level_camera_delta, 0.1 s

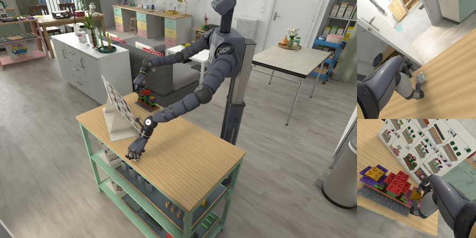R -269 801 1501, 7 100 -6, -69 0 -73, 16, tips 17 25 107, 17 67 108, 7 45 62, -10 43 56, -22 42 51. L -213 874 874, 0 100 0, 70 0 71, 24, tips 16 -19 106, 16 -74 108, 6 -43 74, -10 -40 66, -21 -39 60. Base. Camera 893, 1 57 82, 100 -3 0

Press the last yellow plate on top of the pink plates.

R499500500500500500499t500499500i501501500m500500500r500500500l500500500 L500500500500500500501t499501501i500500500m500500500r500500500l500500499 B500500500
